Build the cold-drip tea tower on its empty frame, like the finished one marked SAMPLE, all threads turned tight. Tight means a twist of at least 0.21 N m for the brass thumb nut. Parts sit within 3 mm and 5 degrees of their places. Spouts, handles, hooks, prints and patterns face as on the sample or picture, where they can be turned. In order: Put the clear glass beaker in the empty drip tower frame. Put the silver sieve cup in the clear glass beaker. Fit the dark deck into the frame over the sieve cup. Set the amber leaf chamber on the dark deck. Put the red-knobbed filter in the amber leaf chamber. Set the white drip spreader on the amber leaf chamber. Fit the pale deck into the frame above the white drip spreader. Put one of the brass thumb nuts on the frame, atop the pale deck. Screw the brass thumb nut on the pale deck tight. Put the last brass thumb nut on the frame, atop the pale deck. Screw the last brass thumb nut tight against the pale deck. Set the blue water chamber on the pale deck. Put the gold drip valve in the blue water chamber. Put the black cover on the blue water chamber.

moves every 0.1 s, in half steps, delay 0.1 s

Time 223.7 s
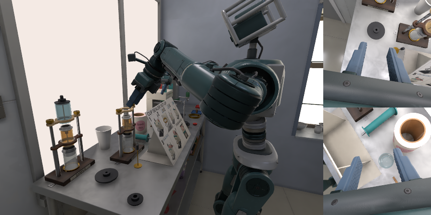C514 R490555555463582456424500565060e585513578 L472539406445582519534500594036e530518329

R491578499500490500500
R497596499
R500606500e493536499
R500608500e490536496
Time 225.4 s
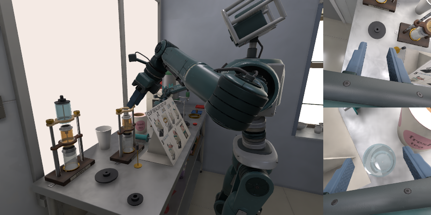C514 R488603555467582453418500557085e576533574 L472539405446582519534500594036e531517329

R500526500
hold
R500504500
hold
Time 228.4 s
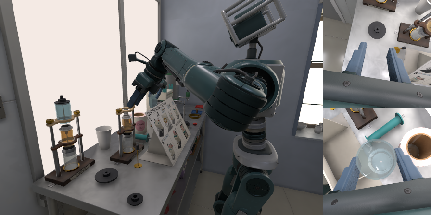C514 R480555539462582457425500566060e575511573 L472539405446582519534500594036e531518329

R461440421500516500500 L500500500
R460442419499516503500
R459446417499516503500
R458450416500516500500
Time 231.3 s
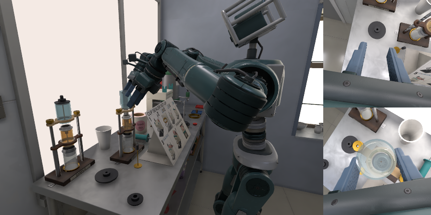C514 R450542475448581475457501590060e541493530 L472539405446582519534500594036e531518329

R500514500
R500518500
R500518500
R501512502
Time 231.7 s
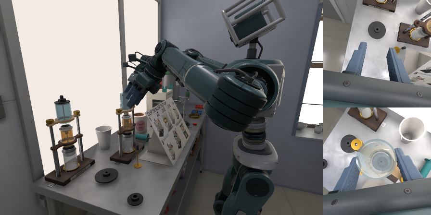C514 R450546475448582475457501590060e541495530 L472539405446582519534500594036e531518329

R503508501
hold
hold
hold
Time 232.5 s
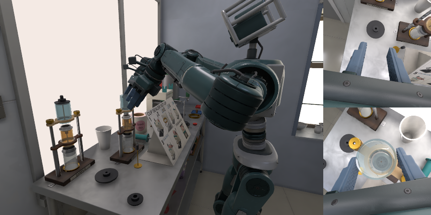C514 R450548475448581475458501591069e540495531 L472542408447582520536500593036e530518330

R500486500 L494572563496530495500e466502523
R500472500 L495574565493536494500e461502527
R501456502 L497574564493538494500e460504530
R503444503 L497576564495538493500e459508532
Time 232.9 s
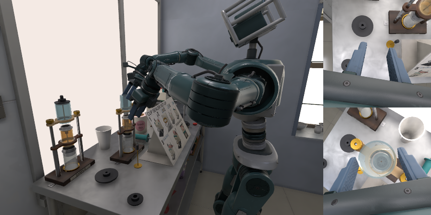C514 R450544475448582475457501591068e541494530 L471557421456585528556502583036e523518334

R513432516500504500500 L496576562495538493500
R526428532500508500500 L497576560495538493500
R548436553500514500500 L497578560495538493500
R565454573500520500500 L499578559495538493500
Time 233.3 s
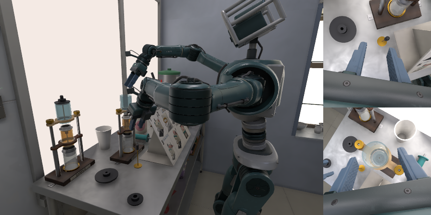C514 R454530480447582477461501592068e545488532 L470573434469588535577501564036e513521342

R574472584500524500500 L498578553496534495500
R576486588500524500500e580462566 L495572545497528497500
R577498587499524498500 L495556530497518499500
R579504586501524497500 L499538518499508498500
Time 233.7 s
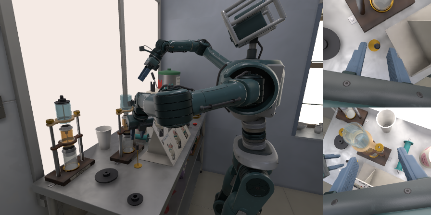C514 R470524497443581486477501597068e560479546 L469589444481590538590500544036e505526352

R579508586502524499500 L500518506500502500500
R577510587502526499500 L499504503
R577514587499526498500e584502550
R577516585499524498500e585508547
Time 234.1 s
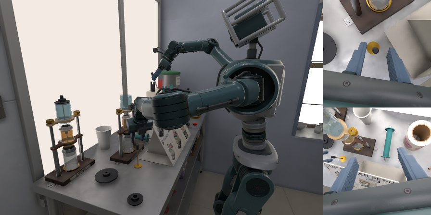C514 R488526517442582498497501600068e581477561 L469592446482590539590500543036e504528355

R577518585502524499500
R579520584502524499500e581540549
R579522584500526500500e580558551
R577524585499526498500e577572548 L500500500
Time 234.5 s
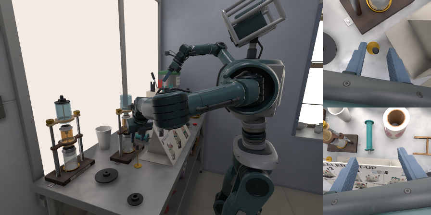C514 R503530533442581507512501599068e595481569 L469593446481590539590500543036e504528355

R577524585501524497500e576578542
R577526585502524499500
R572526578502518499500
R564524571502512499500
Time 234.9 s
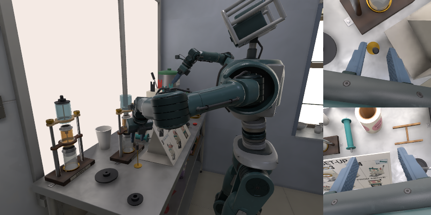C514 R519535550444581516529501596068e612497578 L469592446481590539590500543036e504528355

R546518552501508497500
R529512533
R512506514
R504502505500500500500
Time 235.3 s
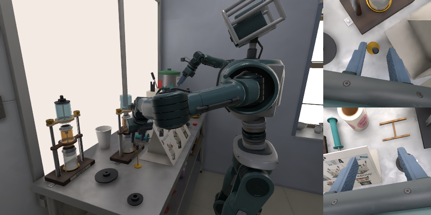C514 R528538560446582519533500594068e624511579 L469593446481590539590500543036e504528355

hold
hold
L500510500
L500522500
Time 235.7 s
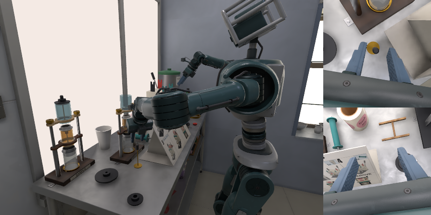C514 R528538560446582519533500594068e624511579 L469593446481590539590500543036e504528355

L500534500
L500538500
L500532500
L500520500
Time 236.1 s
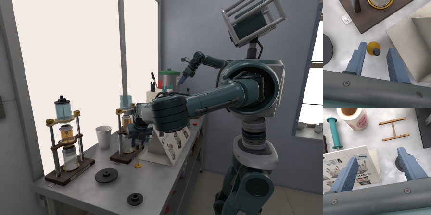C514 R528538560446582519533500594068e624511579 L469600446482590538590500543036e504531356

L500510500
hold
hold
L500498500500500500473
hold
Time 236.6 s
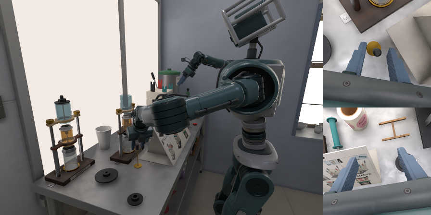C514 R528538560446582519533500594068e624511579 L469602446481590539590500543036e504532356

hold
hold
hold
hold
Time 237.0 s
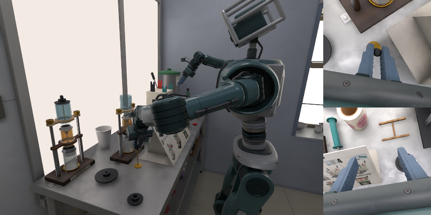C514 R528538560446582519533500594068e624511579 L469601446481590539590500543012e504532356

hold
L500500500500500500496
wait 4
L500488500
L500470500
L500444500e500474496
L500422500e501466493
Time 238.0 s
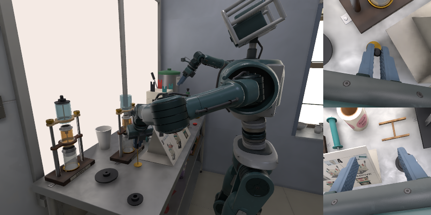C514 R528538560446582519533500594068e624511579 L469597446481590539590500543012e504529355

L500402500e501458493
L500392500
L500386500
L500386500
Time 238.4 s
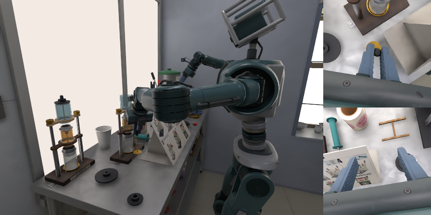C514 R528539560446582519533500594068e624512579 L469576446481590539590500543012e504521354

L500388500
L501388502
L501386502e498454512
L499386503
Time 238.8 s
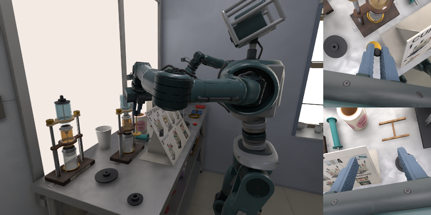C514 R528538560446582519533500594068e624511579 L469553446481590538590500543012e504513355

L492388512500496500500
L486394523500490500500
L478398540500486500500
L470404552500484500500
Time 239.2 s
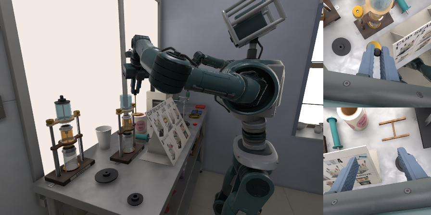C514 R528538560446582519533500594068e624511579 L468532448480591538589500546012e503505360

L463412561500482500500
L459420567500482500500
L457434572500484500500e495450597
L455454575501484502500
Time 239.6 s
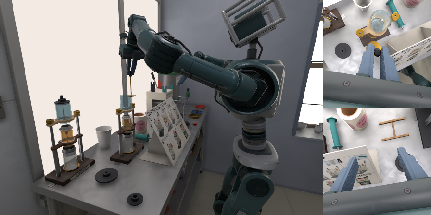C514 R528538560446582519533500594068e624511579 L460513460477591535583500556012e499494378

L460486564501486502500
L469518550501490502500
L479534528
L491532510
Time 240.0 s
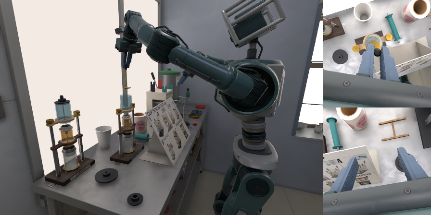C514 R528539560446582519533500594068e624511579 L453509474473591532577500564012e499490395

L498520501
hold
L500500500500498500500
hold
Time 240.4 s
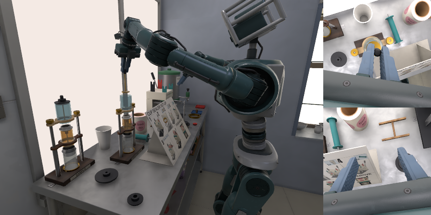C514 R528538560446582519533500594068e624511579 L451513475472591532577501564012e498492395

hold
L501508502
L499516503501500502500
L499518503
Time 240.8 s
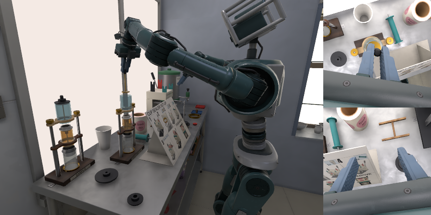C514 R528538560446582519533500594068e624511579 L451514475472591532576501565012e498492395

L500514500
L500514500
L500514500
L500518500
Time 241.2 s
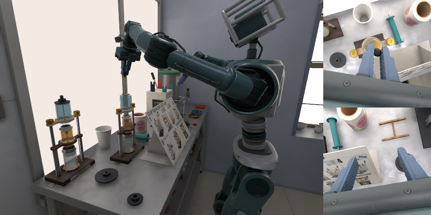C514 R528538560446582519533500594068e624511579 L451518476471590532576501565012e497494394

L500522500
L500534500
L500544500
L499548498
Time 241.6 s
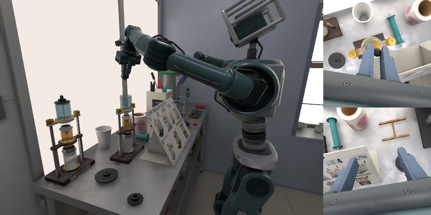C514 R528538560446582519533500594068e624511579 L451524476471590532576501565012e496497392

L500546500
L500540500
L500532500
L500524500
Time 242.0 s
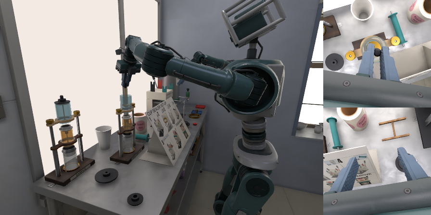C514 R528538560446582519533500594068e624511579 L451532476472590532576501565012e495500390

L500520500
L500522500
L500522500
L499516498
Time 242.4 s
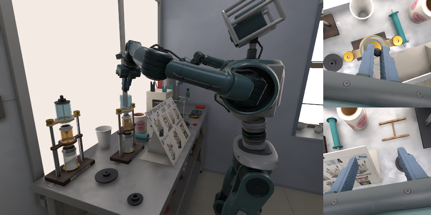C514 R528538560446582519533500594068e624511579 L451538476472590532576501565012e494503389

L499510498
hold
hold
hold
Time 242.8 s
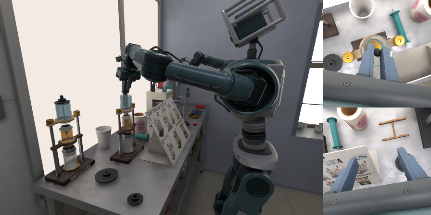C514 R528538560446582519533500594068e624511579 L451539475471590532576501565012e494504389

L501502502500500500510
hold
L500502500500500500505
L500500500
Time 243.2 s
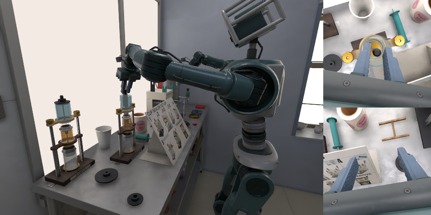C514 R528539560446582519533500594068e624511579 L451540475472590532576501565021e494504389

L500492500
L500480500
L500464500
L501450497
L506452482500498500500
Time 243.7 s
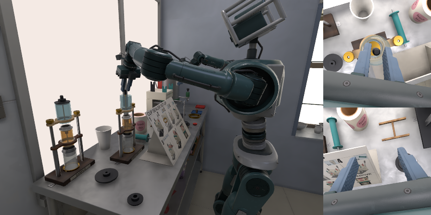C514 R528538560446582519533500594068e624511579 L451536475472590532576501565021e494502389

L512470460500492500500
L517496441500484500500e511490443
L521522426500474500500
L521540422500466500500
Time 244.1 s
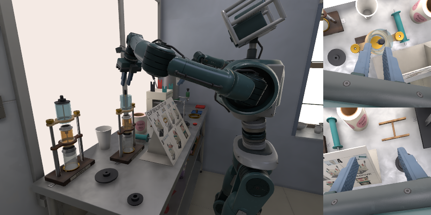C514 R528538560446582519533500594068e624511579 L454530466469590530571501571021e497499379

L519548427500462500500
L517552432499460498500
L516552435499460498500
L516554435499460498500
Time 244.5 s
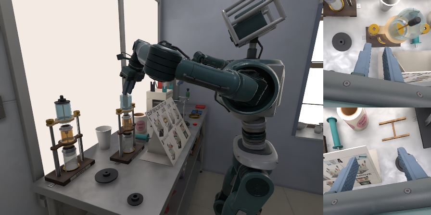C514 R528538560446582519533500594068e624511579 L458539453462590522552501586021e499501369

L517554437500462500500
L518556438500462500533
L516556439500460500500
L516558439499460498500
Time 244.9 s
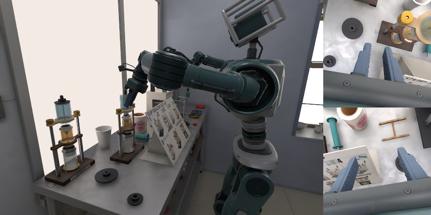C514 R528538560446582519533500594068e624511579 L462552438458590509522501598031e503507359

L516558439499462498500e514514472
L517560441500462500500
L517560443500460500500
L517562443500460500500
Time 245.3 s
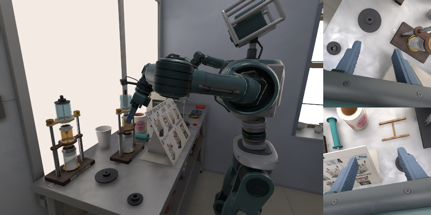C514 R528539560446582519533500594068e624511579 L465564425457590497494500600054e506511353

L515562442500462500500
L515562444500462500500
L515562444499462498500
L514562446500460500500
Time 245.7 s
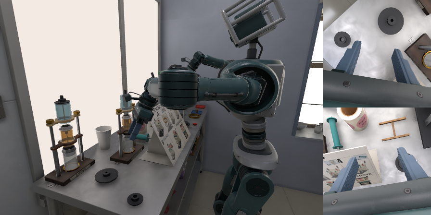C514 R528538560446582519533500594068e624511579 L468576414459590487469500595054e508516349

L514564446500460500500
L515566448500462500500e509520485
L515566448502462499500e509520490
L513570449502462499500e508520492
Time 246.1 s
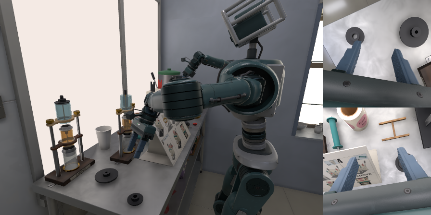C514 R528538560446582519533500594068e624511579 L471589403465590476444500583054e510521346

L513574449500462500500
L510576452500466500500
L508580458500472500500
L505572465500482500500
